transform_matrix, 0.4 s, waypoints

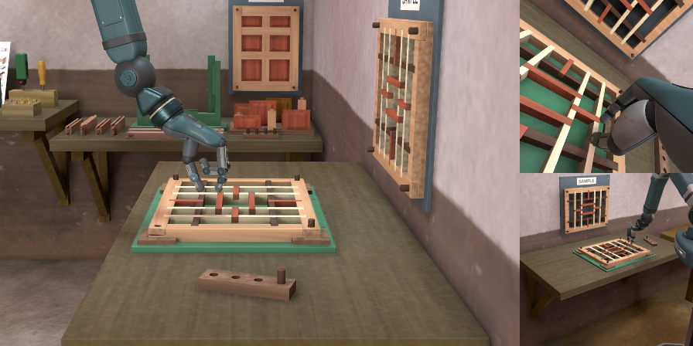R 329 -447 91, 6 -7 -100, 46 -88 9, 9, tips 15 29 124, 15 64 126, 6 43 74. Base. Camera -620 -1349 413, 75 62 -22, 64 -77 1
matrix: 0.884 0.463 0.060 0.329 0.466 -0.882 -0.066 -0.447 0.022 0.086 -0.996 0.091; gripper: 0.009; thumb: 0.015 0.029 0.124; index: 0.015 0.064 0.126; middle: 0.006 0.043 0.074
base: 0.000 0.000 0.000

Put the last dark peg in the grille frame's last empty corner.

matrix: 0.955 0.295 0.015 0.257 0.295 -0.954 -0.045 -0.585 0.001 0.048 -0.999 0.088; thumb: 0.015 0.030 0.124
